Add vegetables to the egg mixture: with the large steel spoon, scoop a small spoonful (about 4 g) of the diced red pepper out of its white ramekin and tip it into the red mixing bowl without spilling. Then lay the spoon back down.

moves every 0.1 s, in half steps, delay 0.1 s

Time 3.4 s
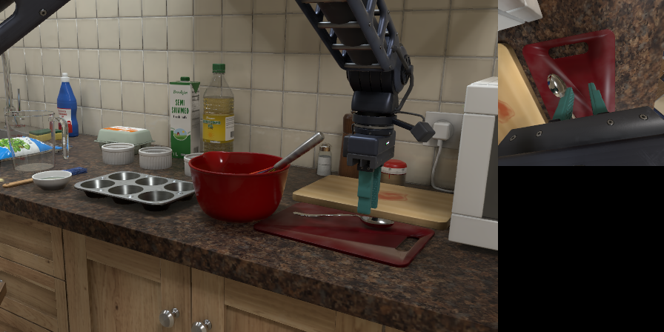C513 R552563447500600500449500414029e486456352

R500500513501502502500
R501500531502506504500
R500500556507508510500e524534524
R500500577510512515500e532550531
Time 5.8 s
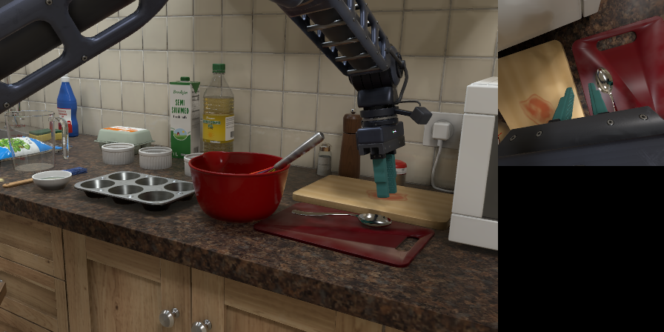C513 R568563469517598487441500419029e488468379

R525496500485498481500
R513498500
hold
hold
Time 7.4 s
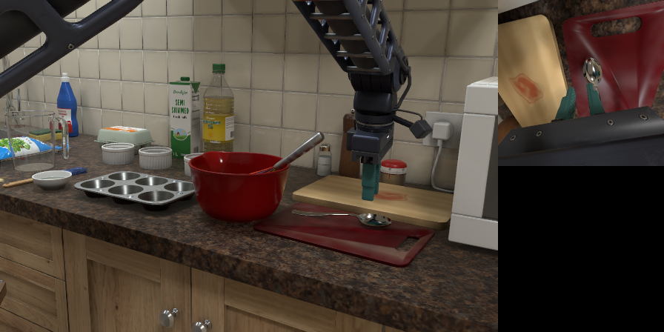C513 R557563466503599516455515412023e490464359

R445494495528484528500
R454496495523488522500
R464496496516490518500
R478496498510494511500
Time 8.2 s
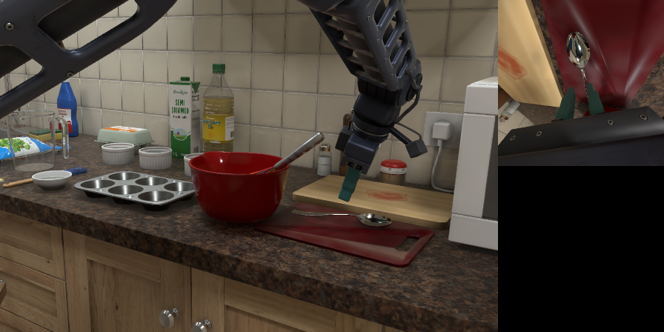C513 R546562465483593533460524412023e496470342

R495528503496500502500
R493544504
R495550503496500502500
R496546500
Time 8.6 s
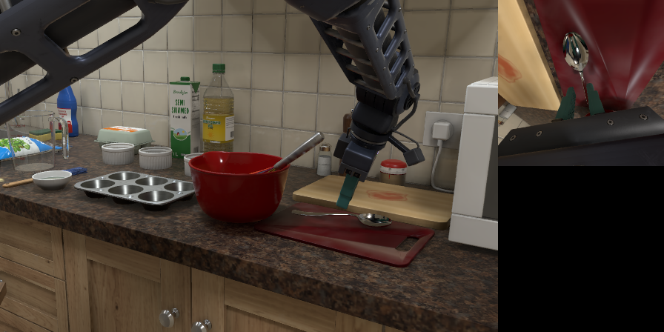C513 R545568466482593531460522411023e498472344

R498536501
R500520500
R500510500
hold
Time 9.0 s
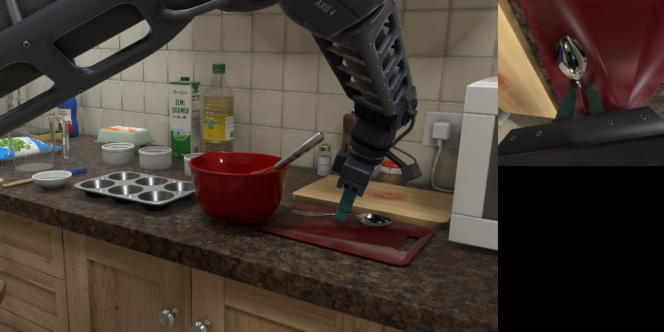C513 R545573466482593531460522411023e499474345

R500500500500500500497
hold
hold
R500500500500500500497
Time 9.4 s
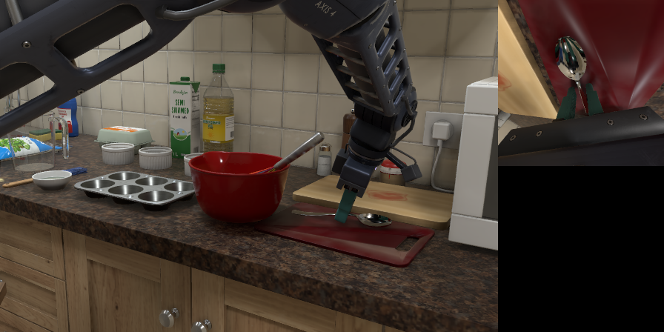C513 R545573466482593531460522411020e499474345

hold
R500500500500500500497
hold
R500500500500500500497
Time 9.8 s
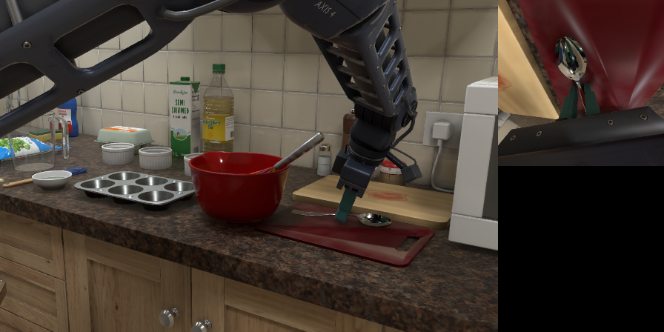C513 R545573466482593531460522411014e499474345

hold
R499498498500500500497
hold
R500498500500500500497
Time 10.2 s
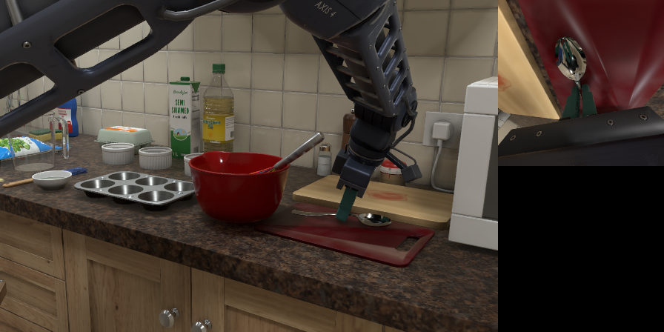C513 R545573465482593531460522411007e499474345

hold
R500500500
R500500500500500500507
hold
hold
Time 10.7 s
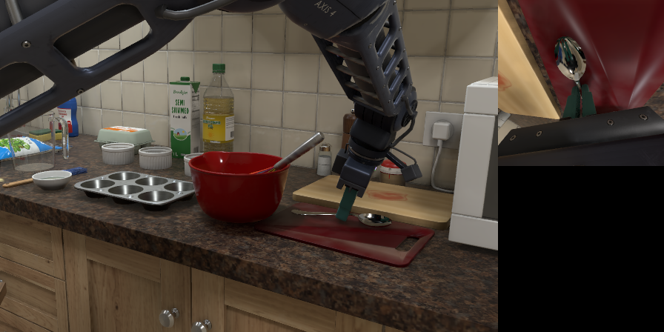C513 R545573466482593531460522411006e499474345

hold
hold
hold
R501496497496494502500
R502494495493488504500
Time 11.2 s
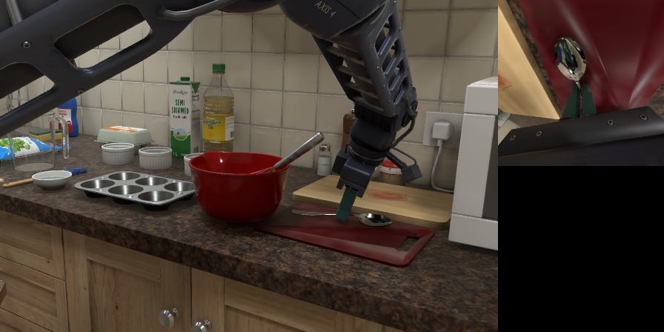C513 R545573466482593531460522411007e499474345

R505494488488478504500
R509494484487470505500
R510498481484462504500
R512498480484456504500
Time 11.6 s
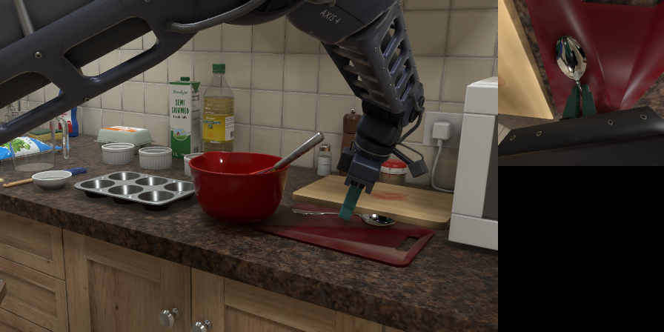C513 R547572463475595520474514404007e500478348

R513500477483454502500
R514498475483454502500
R512500476482454500500e509526534
R514500475484454499500e507522530
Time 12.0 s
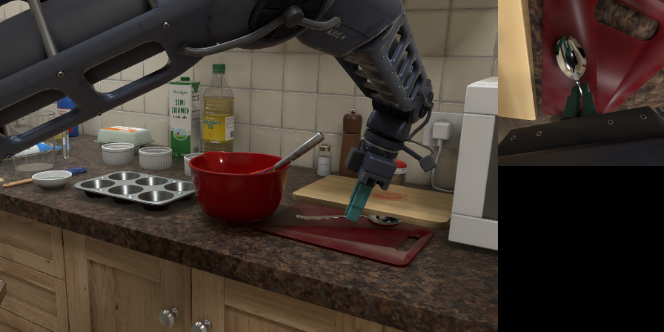C513 R549572459471596504500504400007e502482354

R515500476490452498500
R513500477496452500500
R515500476498452501500
R514500475500450500500
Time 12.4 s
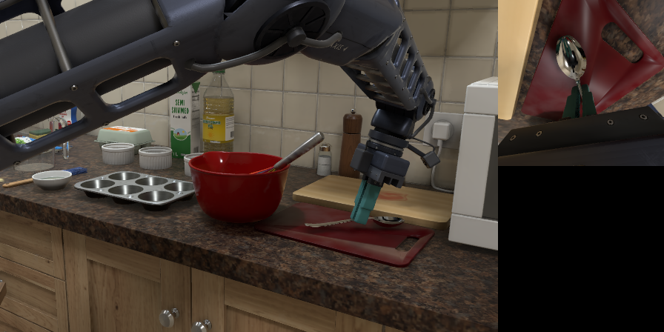C513 R551572455472596492528500404007e503485357

R514498475500450500500
R515498476501452497500
R512500480504462491500
R509500486512472480500
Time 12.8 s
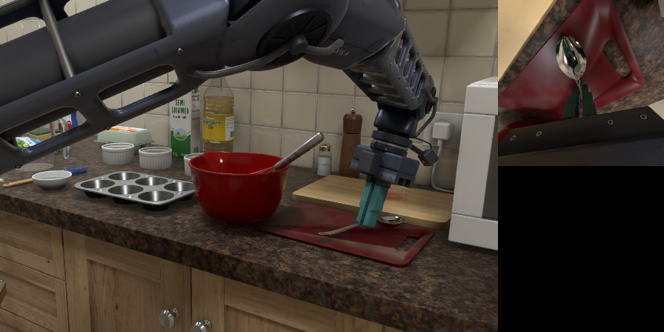C513 R553572451476596485553500415007e503485357

R505500493518484470500
R504500498524492465500e481448433
R500502500527498461500e477446431
R500502500529500460500
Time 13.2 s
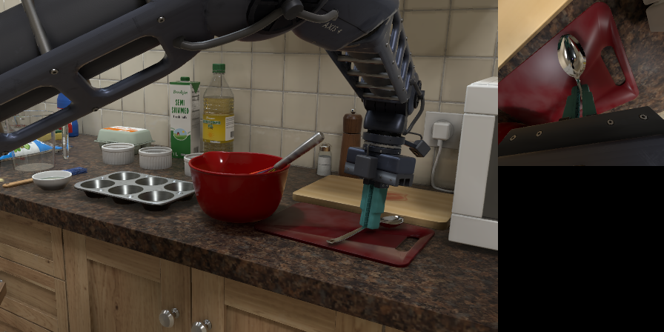C513 R554572450493600494559499419007e501479350

R501500502530500459500
R501502502531500461500
R501502502531500461500
R502504499529500460500
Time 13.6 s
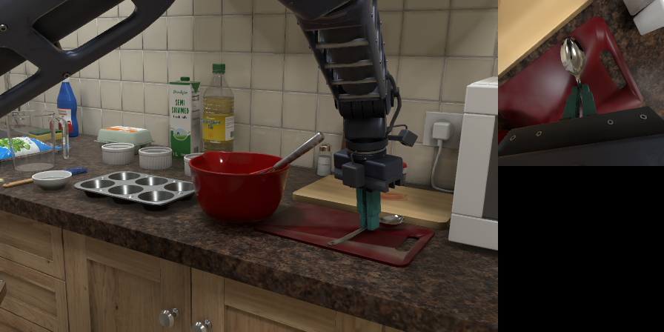C513 R555573451519597513558500419007e495468338

R502504499529500460500
R500502500529500460500e452434498
R500502500527500461500e450434513
R500502500528500463500e445432533
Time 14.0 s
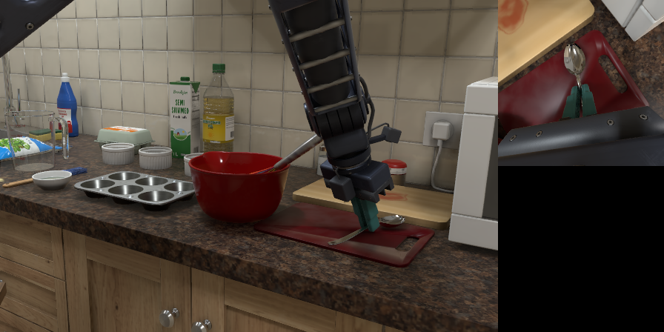C513 R555572451538588527558499419007e489459336

R498502501525500466500
R497504499523498470500e492490493
R497506499521500471500e533542442
R500504500523500467500e562584408
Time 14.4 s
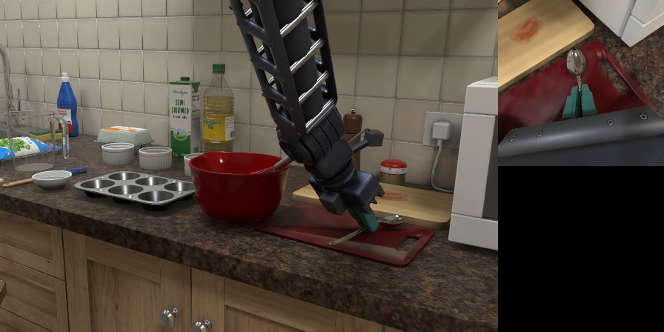C513 R555572451554575539559499419007e482451339

R501502502527500465507e576610395
R504498503525500466500e575622397
R504494503524500472500
R504476498517502480500
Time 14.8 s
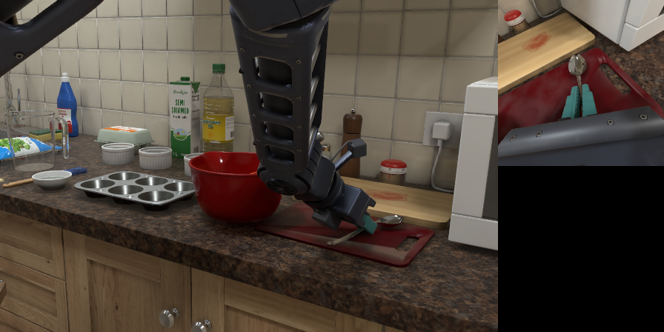C513 R555573451566558548559499419008e492465324

R501456493
R499448485
R495454478501500497500
R496470480
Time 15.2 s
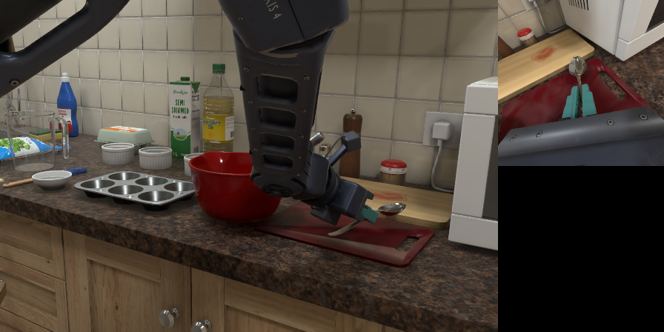C513 R554566449570550550558500419007e493469315

hold
hold
hold
hold
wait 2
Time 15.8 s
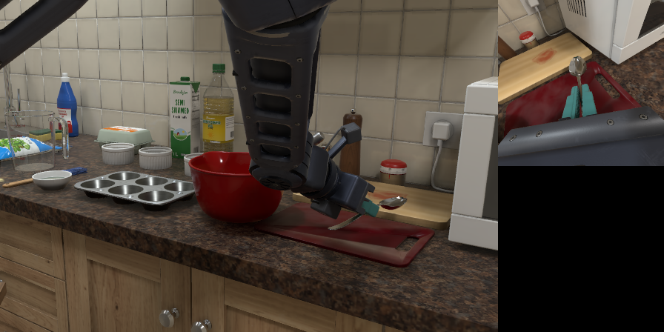C513 R554564447570550550559500419007e492467314

R498482501501498502490
R496464500499496503500e475466500
R490432503497494506500e447428507
R486410503493492508500e421396521
R478390509490490512500e395372537
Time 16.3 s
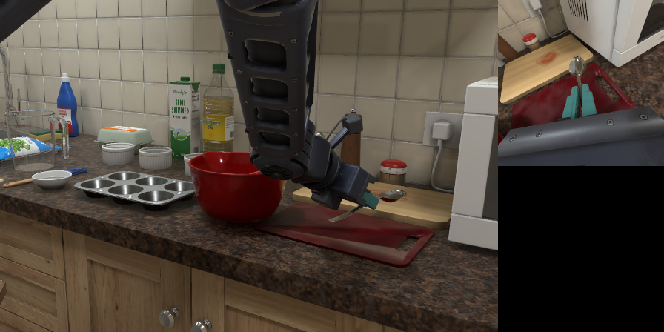C513 R553559447569552551560500420007e488462314

R472384515489490513500e390376540
R465388523489490513500e384380554
R461396529489490513500e377386571
R459408533490492512500e383400575
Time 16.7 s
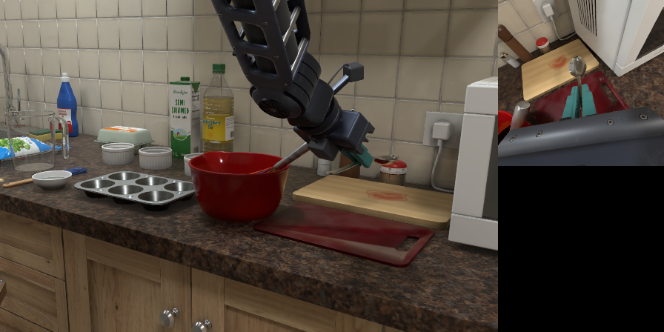C513 R549541449562559552564500423007e471442320

R460422535490494512500e400422568
R453430543490494512500
R439434557489492513500
R425442569486492516500
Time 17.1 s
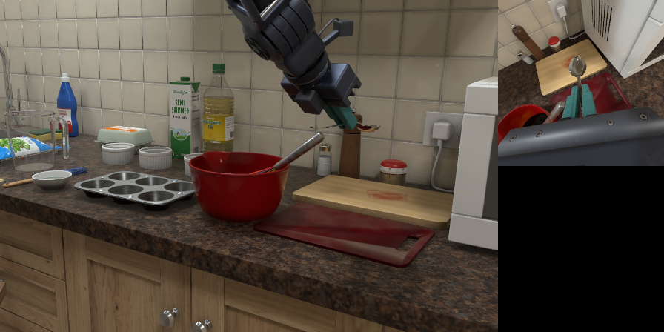C513 R542527455555566550568500426007e454428331

R413454580484492517500
R406468588482494518500
R402480592484496517500
R401494595484496517500
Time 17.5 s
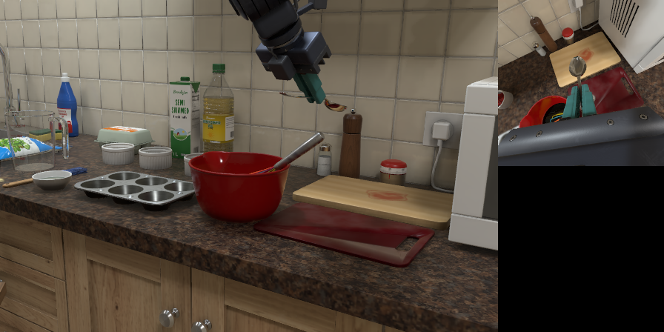C513 R529518468547575546571499429007e455428333

R401504595485496515500e526518570
R404514596485498515500e528522578
R405522595487498514500
R405528595487498514500
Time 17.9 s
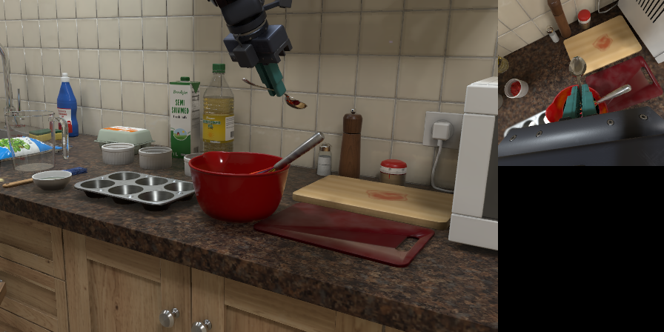C513 R513518483539583540572500431007e459431345

R407532594489498513500
R407536594488498511500
R409540593488500511500
R410542595488500511500e519544605
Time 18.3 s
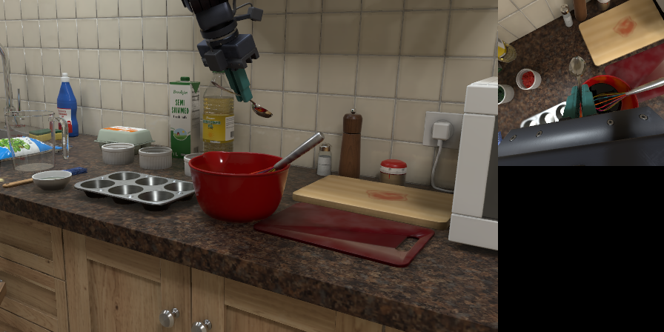C513 R497524499532588534573500431007e463436360

R412546594489500513500
R413546593489498513500
R413548593488498511500
R412550591488498511500
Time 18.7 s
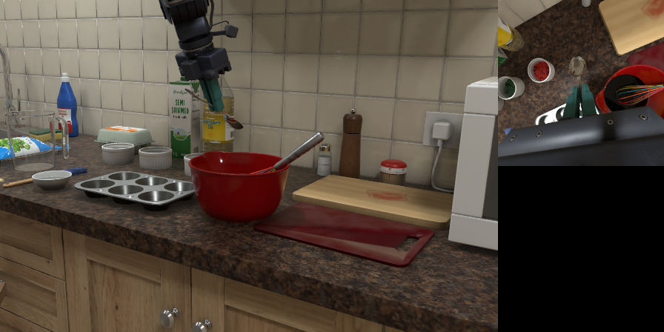C513 R481532517525593527573500432007e466445383

R412552591488500511500
R418550589488500511500
R422548584488498511500e494564605
R437540569491498509500e496558586
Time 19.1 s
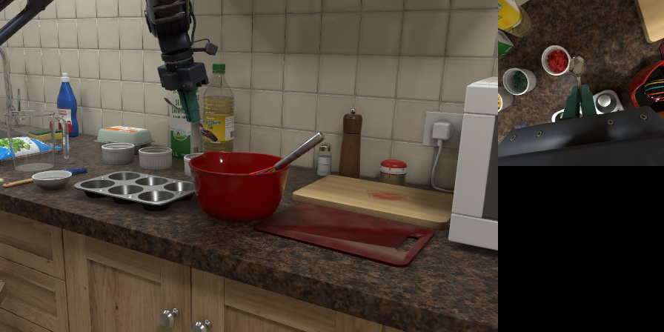C513 R468539530520596521573500432007e465452397

R453530552495498507500
R471516531497500504500
R486508516
hold
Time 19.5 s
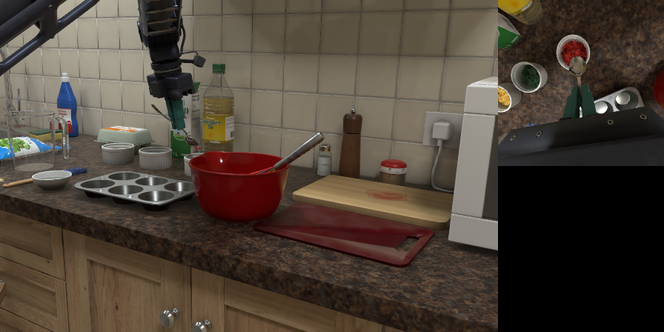C513 R459545540515598516574500432007e464461409

hold
hold
R501498502496500505500
R505500504489500510500
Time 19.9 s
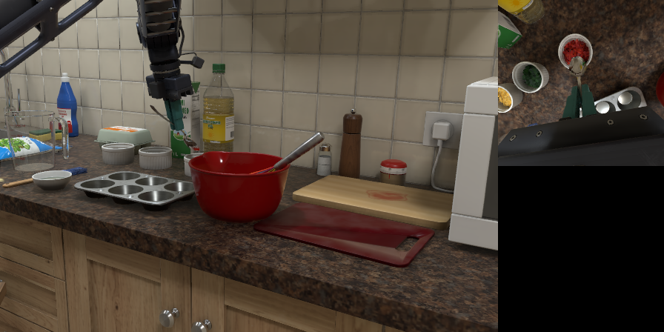C513 R458545541515598516574500432007e464461410

R508502511482500516500
R512504514475500522500
R514506518473500526500
R515512519473500526500
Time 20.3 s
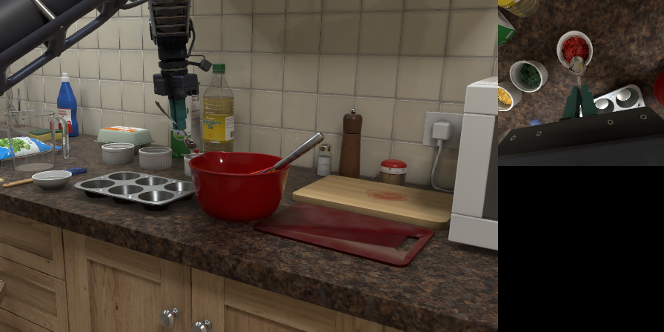C513 R460546542505600506573500432007e465467414

R511520517479500520500
R509528513484500513500
R510528511
R510528511498500501500
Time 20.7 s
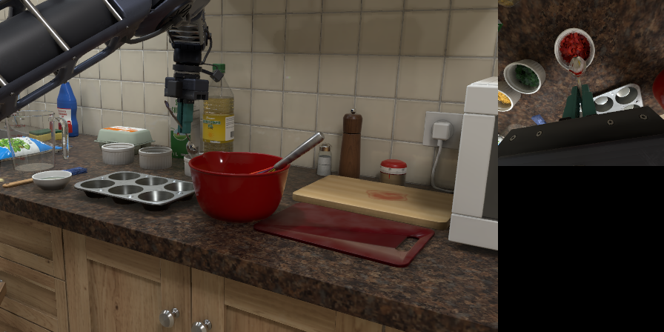C513 R462549545494600494573500432007e466477424

R505526506508500494500
R501528502516500487500
R496528497525500478500
R496528497529500473500
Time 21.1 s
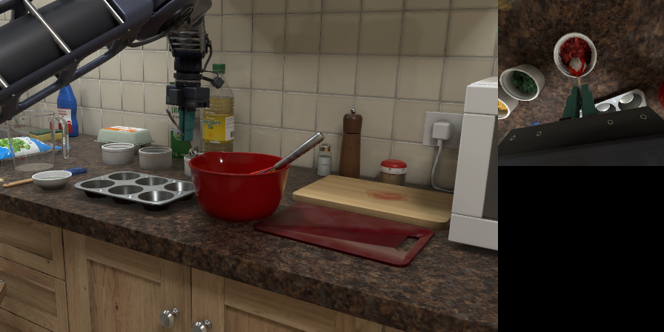C513 R463555546500600500573500432007e466477422

R496528497533500469500e498444454
R496528502533498469500
R498524505529498473500
R503518510525498478500
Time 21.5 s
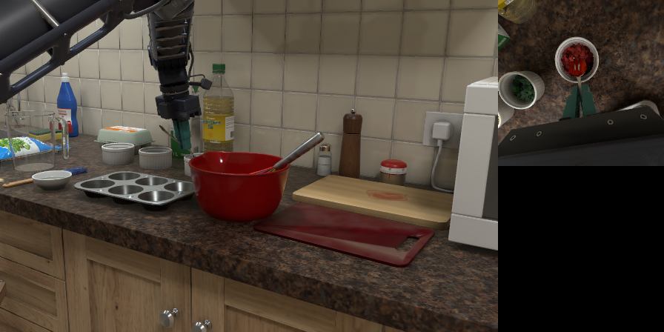C513 R462559546517597518574499432007e465468416

R507512512518500486500
R508508511512500489500
R505504504
R499500494
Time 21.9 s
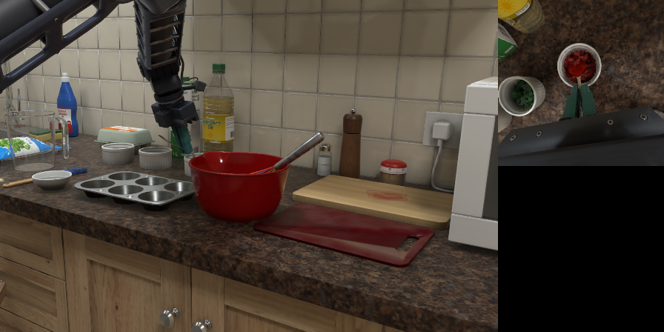C513 R463561548524594526574500432007e464466415

R497498486500500500500
R498498483
R499498485
R502498487
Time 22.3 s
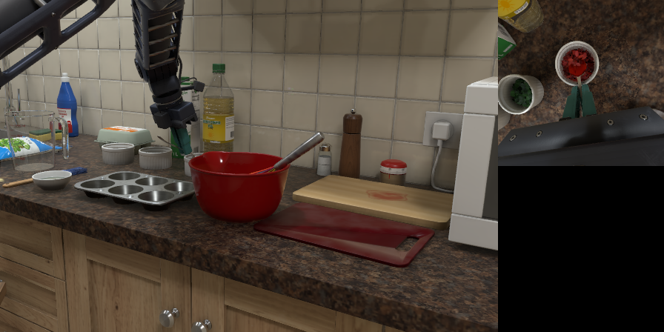C513 R463561546524593526574500432007e464464414

R507500492
R513502495502500499500
R516504501
R518504504504500495500
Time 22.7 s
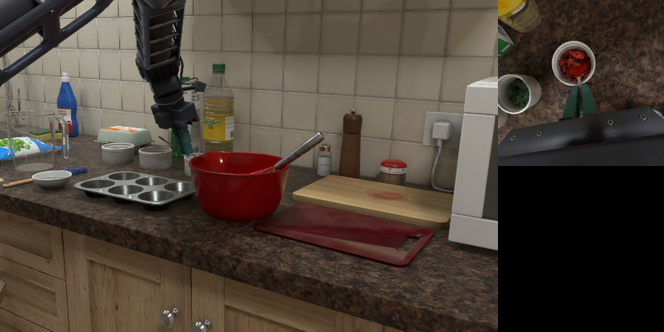C513 R464561545524593527574500433007e464463412

R512506505507500492500
R505506502511502487500
R496510497519502481500
R491512496527500474500
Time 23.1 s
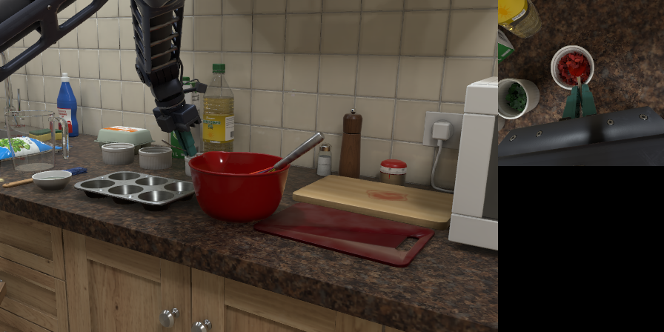C513 R466562545529591531574500432007e463462412

R486512494533500472500e446448497
R485510492533500469500e442450501
R483508493535500468500e446460506
R483506493535500468500e456474512
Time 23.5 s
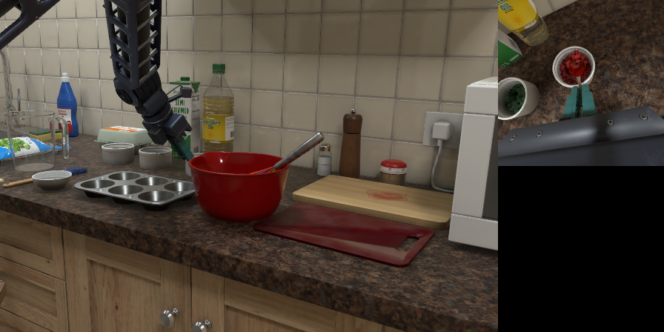C513 R464564544545575548573500432007e453452412

R486508494533498469500
R488504495531500473500
R486494496525498478500
R484480495519500485500
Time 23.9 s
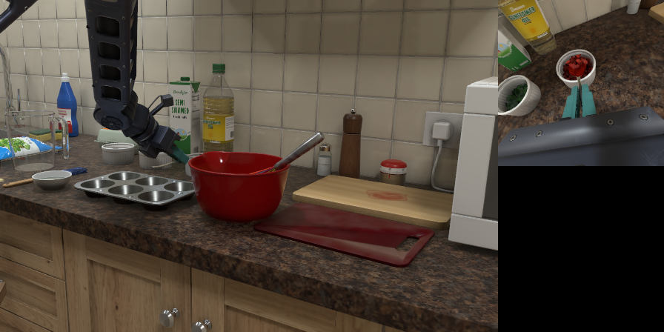C513 R462565543555559559574500432007e450451413

R482466491511500490500
R483462489
R486472491
hold
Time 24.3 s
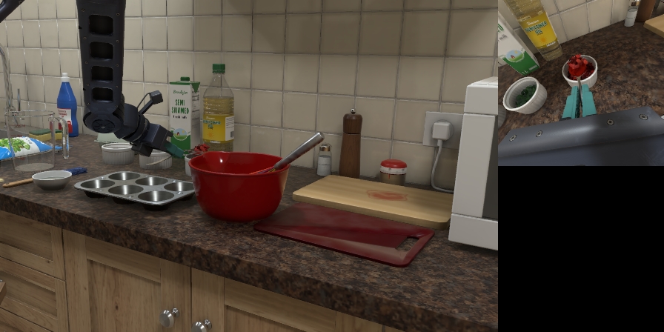C513 R459560541558552563574500432007e447448412

hold
R500498500
hold
hold
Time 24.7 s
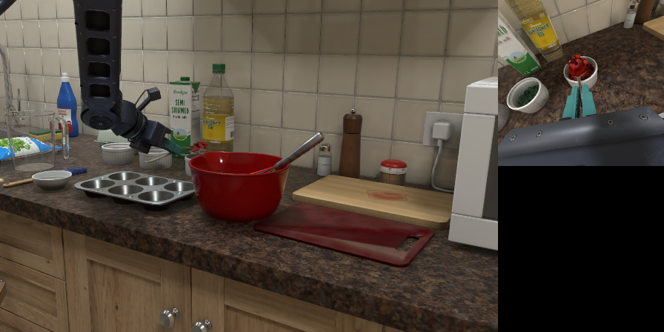C513 R458559541558552563574500432007e446447412

hold
hold
hold
hold
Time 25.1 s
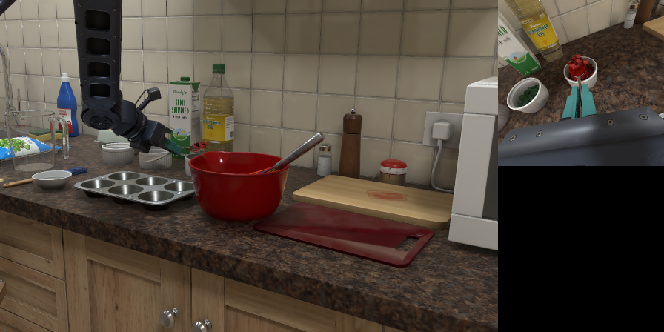C513 R458559541558552563574500432007e446447412

hold
R501498497
R505494488500504500500
R511486474500508500500
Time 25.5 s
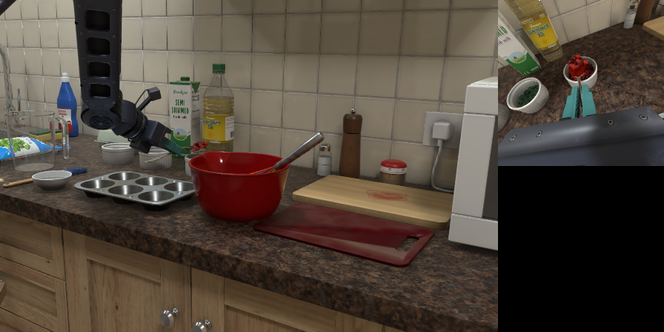C513 R459559541558552562573500432007e446447411

R520478456500514500500
R526470439500518500500
R532464427500522500500e483460455
R534460419500526500500e481456451
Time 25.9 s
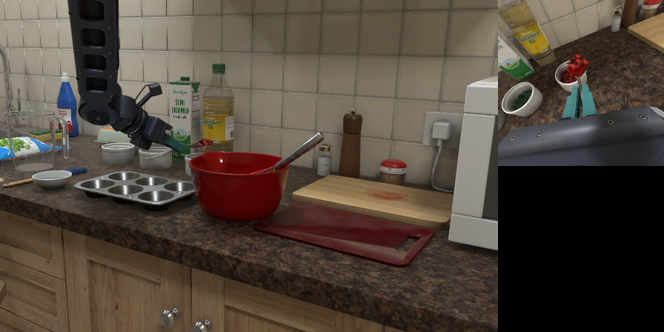C513 R462555534563552558568500427007e445444408

R536458413500526500500e477456449
R538458412500528500500e475454448
R537460411498528501500
R535462412498528501500
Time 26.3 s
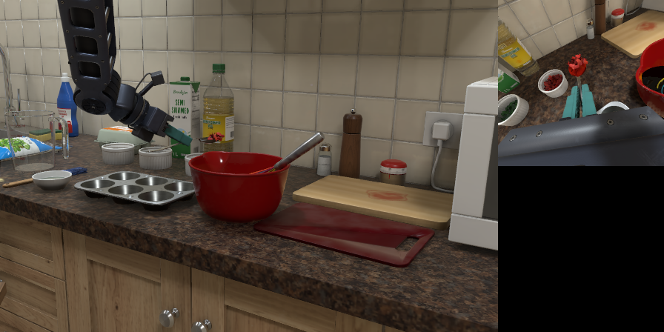C513 R468549520570552548556500417007e441436399

R536464409498526501500
R534466410499526503500
R532470406497528504500
R532474406498530505500
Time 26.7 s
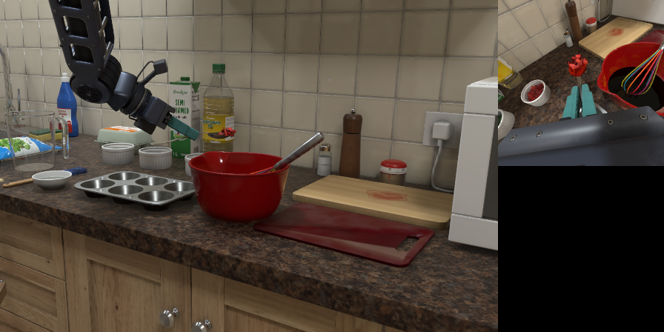C513 R474543504576554536543500410007e436429391

R528482411497530506500e480474458
R525490419497530506500
R518498436498524505500
R512504455498518505500
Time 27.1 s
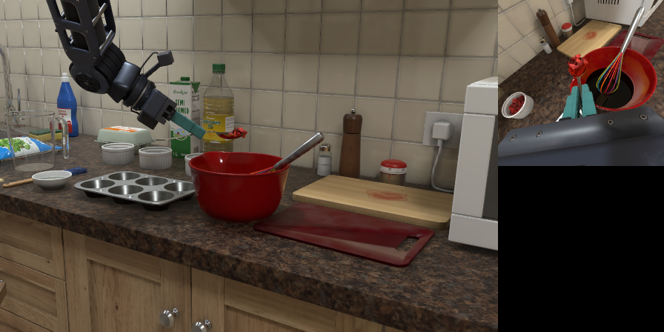C513 R479540489579557521526500403007e432424382

R508504473499512503500
hold
hold
hold
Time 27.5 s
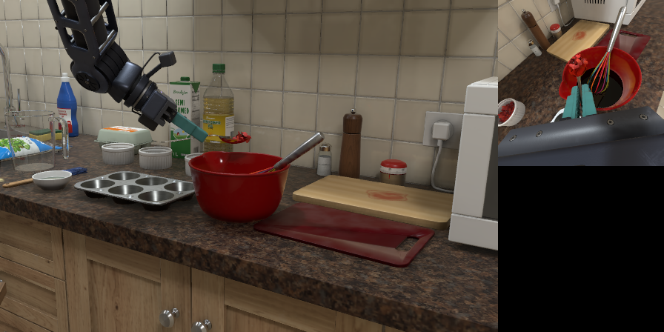C513 R480541485580558517521500402007e431423382

R500500500515510503500
R500500500533524507500
R500500500558542512500
R500498500578556515500
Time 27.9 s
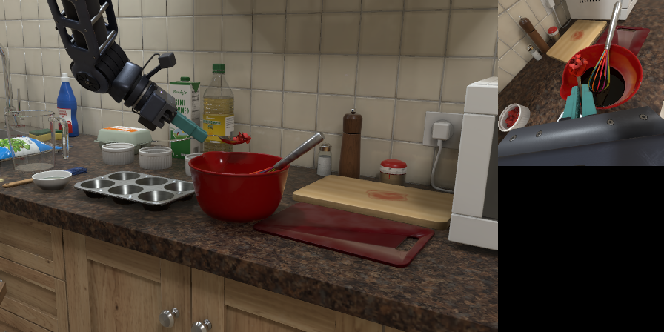C513 R480541485579558517513511401007e431423382

R500498500593568519500e508502498
R500498500602574521500
R500500500607578523500
R500500500610580524500
